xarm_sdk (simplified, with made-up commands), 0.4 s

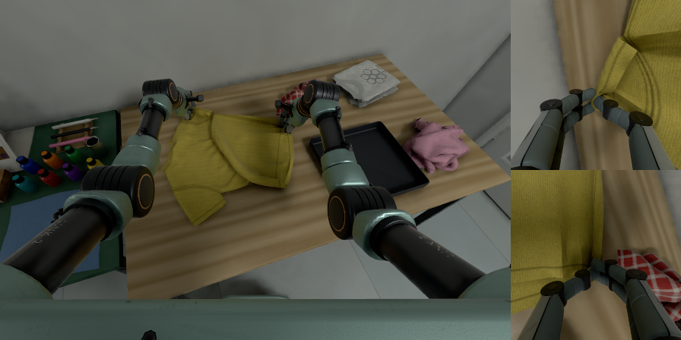R 715 -103 827, 42 28 -86, 91 -13 40, 0, tips 0 -3 142, 12 1 143, -12 7 146. L 788 235 830, 62 -7 -78, -79 -5 -61, 0, tips 0 5 143, 12 -8 145, -12 -8 145. Base. Head 0 57. Camera 125 0 1448, 54 0 -84, 0 -100 0
right.set_servo_cartesian([714.5, -102.8, 826.9, 155.0, -18.0, 90.0])
right.set_gripper_position(0)
right.move_thumb(0.0, -3.1, 142.1)
right.move_index(11.5, 1.4, 143.5)
right.move_middle(-11.5, 7.4, 145.9)
left.set_servo_cartesian([787.8, 234.7, 829.9, -141.9, -4.9, -90.2])
left.set_gripper_position(0)
left.move_thumb(0.0, 5.3, 142.7)
left.move_index(11.5, -7.8, 145.5)
left.move_middle(-11.5, -7.6, 145.4)
base.move(0.0, 0.0, 0.0)
head.move(-0.1, 57.4)

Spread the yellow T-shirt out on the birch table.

right.set_servo_cartesian([714.6, -102.9, 826.8, 155.0, -18.0, 89.9])
right.set_gripper_position(89)
right.move_thumb(0.0, -15.8, 146.1)
right.move_index(11.5, 14.6, 146.8)
right.move_middle(-11.5, 14.9, 146.6)
left.set_servo_cartesian([788.0, 234.6, 829.9, -141.9, -4.9, -90.2])
left.set_gripper_position(98)
left.move_thumb(0.0, 16.7, 145.6)
left.move_index(11.5, -15.4, 146.4)
left.move_middle(-11.5, -15.3, 146.5)
